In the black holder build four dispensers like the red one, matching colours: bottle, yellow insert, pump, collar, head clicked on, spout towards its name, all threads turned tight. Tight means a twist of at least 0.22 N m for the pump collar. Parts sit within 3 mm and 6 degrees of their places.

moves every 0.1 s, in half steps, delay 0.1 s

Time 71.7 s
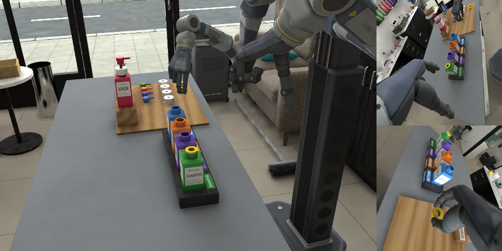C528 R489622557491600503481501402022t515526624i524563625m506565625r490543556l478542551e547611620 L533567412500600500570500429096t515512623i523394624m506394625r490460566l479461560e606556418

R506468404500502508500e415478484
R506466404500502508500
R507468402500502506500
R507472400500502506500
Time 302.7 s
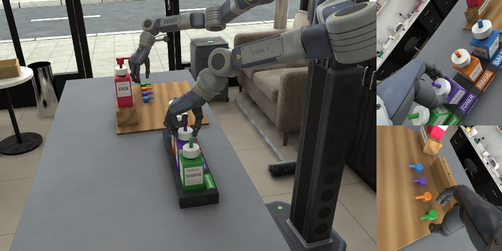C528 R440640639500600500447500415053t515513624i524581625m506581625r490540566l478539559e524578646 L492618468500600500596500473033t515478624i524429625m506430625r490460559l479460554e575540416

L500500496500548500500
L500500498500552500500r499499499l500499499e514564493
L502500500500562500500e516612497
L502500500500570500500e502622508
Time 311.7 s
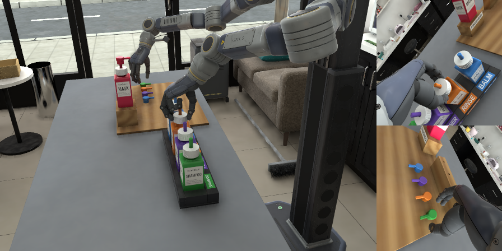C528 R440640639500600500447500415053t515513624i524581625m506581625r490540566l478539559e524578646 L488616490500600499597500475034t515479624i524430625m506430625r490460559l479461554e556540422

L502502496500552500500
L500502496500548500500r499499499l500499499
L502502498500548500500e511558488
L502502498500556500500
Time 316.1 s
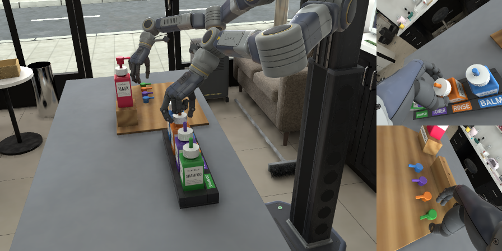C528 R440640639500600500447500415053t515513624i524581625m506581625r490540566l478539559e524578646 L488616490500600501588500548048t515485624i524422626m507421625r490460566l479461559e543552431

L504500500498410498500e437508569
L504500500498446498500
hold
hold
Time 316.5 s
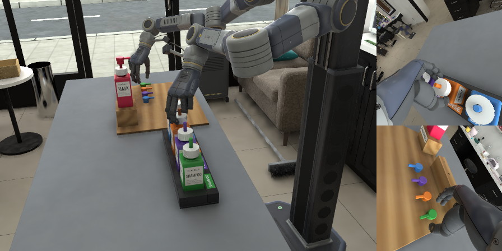C528 R440640639500600500447500415053t515513624i524581625m506581625r490540566l478539559e525578646 L488616490500600500545500589048t515485624i524422626m507421625r490460566l479461559e531556444

Lt500499500i500501500m500501500
L502500498502504500500t500495500i500505500m500505500
L502500500502508500500
L502500500500512500500t500495500i500505500m500505500
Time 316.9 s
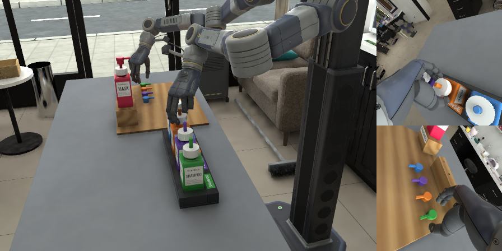C528 R440640639500600500447500415053t515513624i524581625m506581625r490540566l478539559e525578646 L488616490500600500545500589045t515483624i524423626m507423625r490460566l479461559e531556444

L504500498500516500500t500496500i500506500m500505500
L504500498500530500500t499500500i500506500m500505500e513482481
L502500498500544500500t500497499i500502499m500502499
L502500498500544500500t500488498i499504499m500504499r500500498l500500498
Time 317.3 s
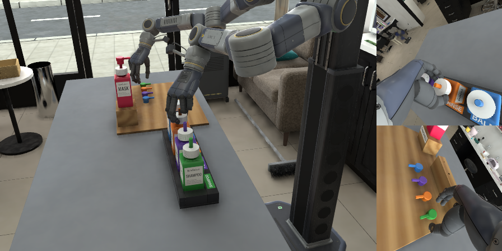C528 R440640639500600500447500415053t515513624i524581625m506581625r490540566l478539559e524578646 L488616490500600500558500582037t516481625i524429626m506428626r490460566l479461559e533554441

L504500498500538500500t501479495i499506498m500506497r500500497
L504500498500534500500t501479495i499509498m500508497r500500497l501500497e521482477
L502500500500532502500t500480495i499511498m499510497r500500497
L502500500502534502500r500500497l501499498
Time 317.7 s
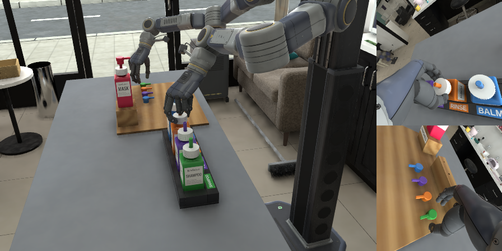C528 R440640639500600500447500415053t515513624i524581625m506581625r490540566l478539559e524578646 L488616490500600499579500561034t516478624i524428625m506428625r490460563l479461557e538550435

L502500498502538500500r500500497l501499498
L502500498500560498500r500500497l500500498e546474462
L502500498500582500500r500500497l500500498e560458457
L504500498502570502500
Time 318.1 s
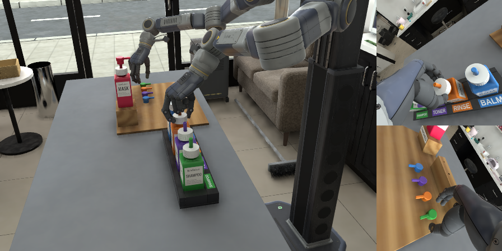C528 R440640639500600500447500415053t515513624i524581625m506581625r490540566l478539559e524578646 L488617490500600500595500531034t516478624i524429626m505429625r490460560l479460554e545546429

L504500498502546500500r500499498l500499498
L502500498500534500500
L502500498500530500500
L502500498500530500500m501510497r499499499l500499499e510472496
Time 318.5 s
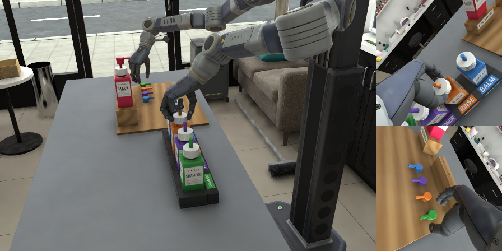C528 R440640639500600500447500415053t515513624i524581625m506581625r490540566l478539559e524578646 L488617490500600500600500490034t516478624i524429626m505429625r491459557l479459552e554540423

L504500498500532500500
L504500498500534500500
L504502498502538498500r500498499
L504502498500540498500e489446516
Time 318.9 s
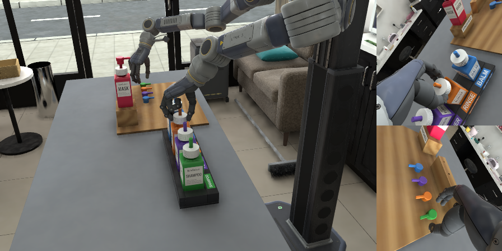C528 R440640639500600500447500415053t515513624i524581625m506581625r490540566l478539559e524578646 L488617490500600499594500466034t516478624i524429626m506429625r490459556l478458551e556534423

L502500498500542500500
L502500498500542500500e500500500
L502502498500544500500
L504500498500550500500
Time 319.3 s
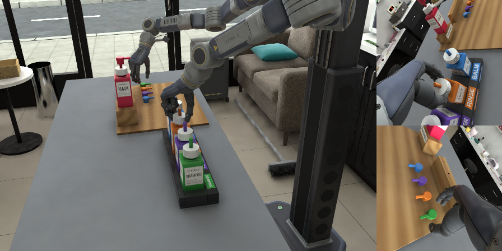C528 R440640639500600500447500415053t515513624i524581625m506581625r490540566l478539559e524578646 L488617490500600500580500440034t516478624i524429626m506429625r490457556l478458551e555526425

L504500498500552500500
L504500500500556500500
L502500500500572500500e482566509
L502502500500588500500
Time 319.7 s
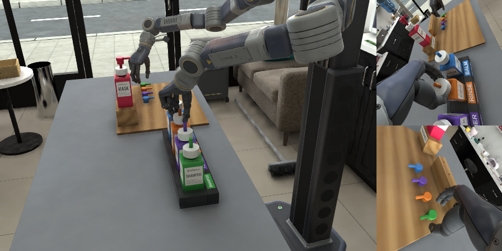C528 R440640639500600500447500415053t515513624i524581625m506581625r490540566l478539559e524578646 L488617490500600500552500414034t516478624i524429626m506429625r490457556l478458551e558543421

L502500500500574500500
L504500500500550500500e463512522
L504500498500538502500
L504500498498534502500
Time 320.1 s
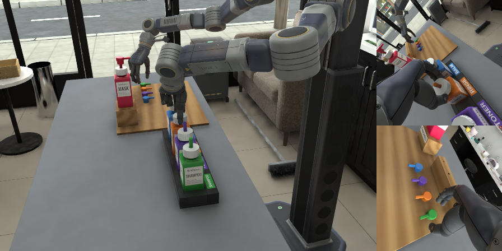C528 R440641639500600500447500415053t515513624i524581625m506581625r490540566l478539559e524578646 L488617490500600501502501400034t516478624i524429626m506429625r490457556l478458551e550551426

L504500498498534500500
L502500498500536500500
L502500498500558500500e452498538
L502500498498584500500
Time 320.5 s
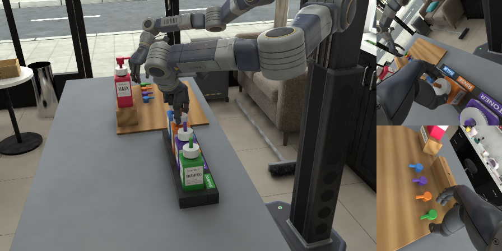C528 R440640639500600500447500415053t515513624i524581625m506581625r490540566l478539559e525578646 L488617490500600500476500403034t516478624i524429626m506429625r490457556l478458551e545553430

L502502498498598500500e422492574
L502502500500596500500
L502500500500564500500
L504500498
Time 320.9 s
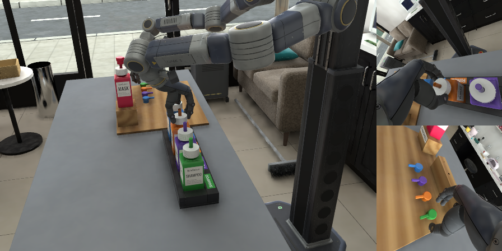C528 R440640639500600500447500415053t515513624i524581625m506581625r490540566l478539559e524578646 L488617490500600500421500439034t516478624i524429626m506429625r490457556l478458551e530551443

L504500496e494492506
hold
hold
hold
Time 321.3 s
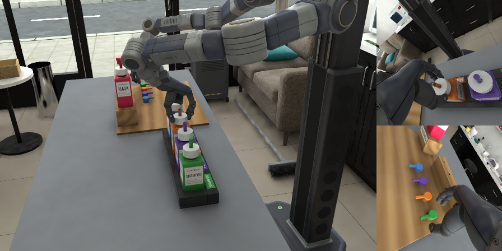C528 R440640639500600500447500415053t515513624i524581625m506581625r490540566l478539559e525579647 L488617490500600500415500448034t515478624i524429626m506429625r490457556l478458551e529550446

Le502518502
Le504534502
Le504538504
Le504540506
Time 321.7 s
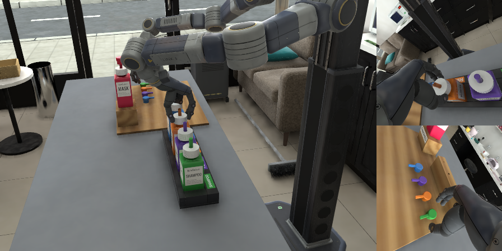C528 R440640639500600500447500415053t515513624i524581625m506581625r490540566l478539559e525578646 L488617490500600500415500448034t515478624i524429626m506429625r490457556l478458551e529553446

Lt501488498i499507499m500506499e504534506
L504498498500494500500t500498500i500501500m500501500
L504498498500482500500t500501500i500499500m500499500
L502498498500464500500t500502500i500497500m500498500
